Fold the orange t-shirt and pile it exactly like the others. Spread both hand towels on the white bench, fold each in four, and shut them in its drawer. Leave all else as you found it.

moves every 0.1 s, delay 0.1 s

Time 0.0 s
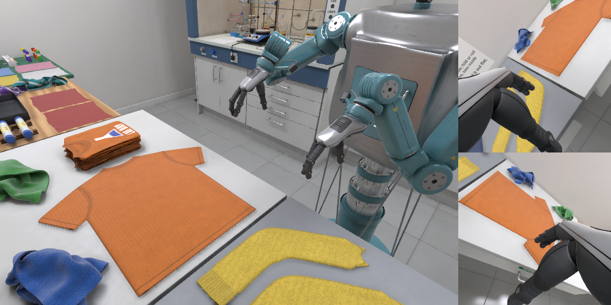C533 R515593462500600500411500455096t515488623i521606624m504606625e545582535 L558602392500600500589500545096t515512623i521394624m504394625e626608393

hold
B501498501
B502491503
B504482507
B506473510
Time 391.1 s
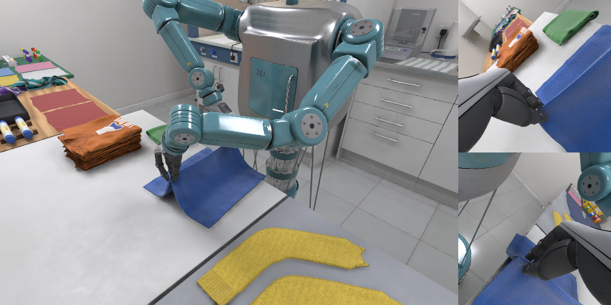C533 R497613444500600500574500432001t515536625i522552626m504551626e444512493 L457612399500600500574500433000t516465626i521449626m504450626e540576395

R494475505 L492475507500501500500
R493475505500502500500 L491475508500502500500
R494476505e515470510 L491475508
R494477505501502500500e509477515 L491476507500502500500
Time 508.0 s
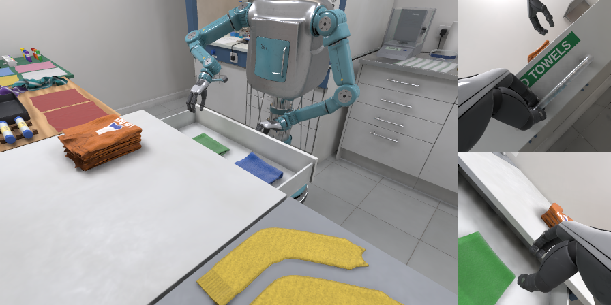C533 R459627543488598483444479420044t515517624i521576625m504577625e452569638 L530666536444577469567564538000t516462623i521450625m505453621e625604528

L484495485i498520489m500502499
L484495485
L484495484
L483495484
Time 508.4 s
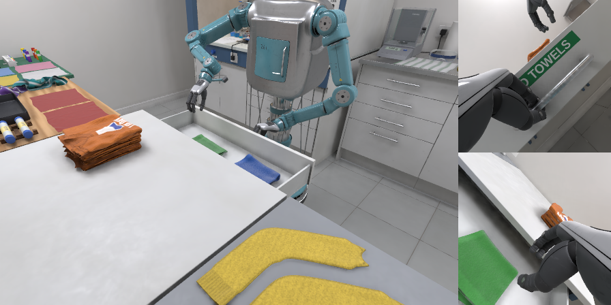C533 R459627543488598483444479420044t515517624i521576625m504577625e452569638 L526666532444577469567564538000t516462623i521452624m505456620e623604527

L482495483
L481495482
L481495482e487499491
L481495482e486498491
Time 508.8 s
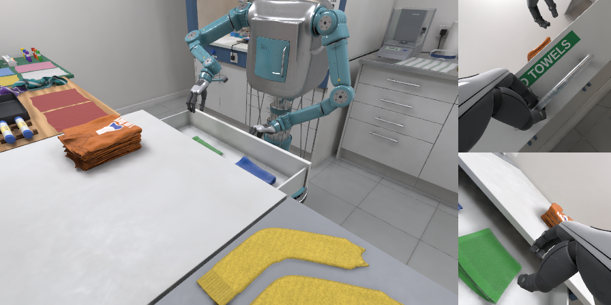C533 R459627543488598483444479420044t515517624i521576625m504577625e452569638 L520666527444577469567564538000t516462623i521452624m505456620e619605526

L481495482e487499492
L481495482
L481494482
R499500500 L481494482
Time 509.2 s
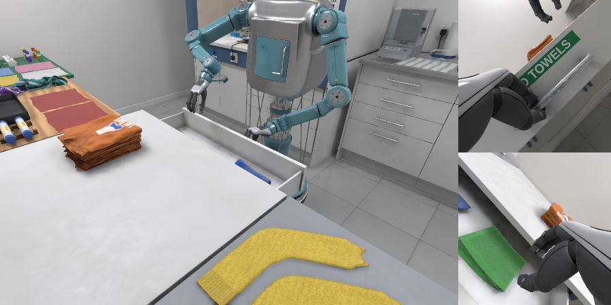C533 R459627543488598483444479420044t515517624i521576625m504577625e452569638 L515666521444577469567564537000t516462623i521452624m505456620e614605523

L481495482
L482495483
L483494484t501466482i498519489
L484494485
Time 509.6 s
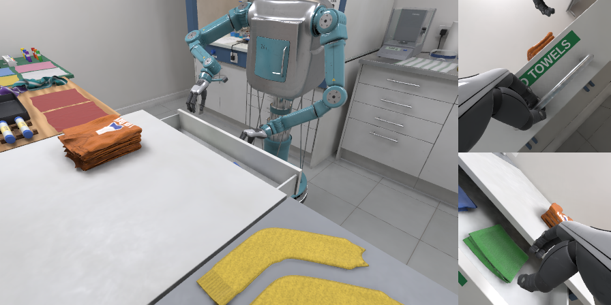C533 R459627543488598483444479420044t515517624i521576625m504577625e452569638 L509666516444577469567564538000t516462623i521452624m505456620e610605522

L484494485
L485494486
L486494486
L487494487
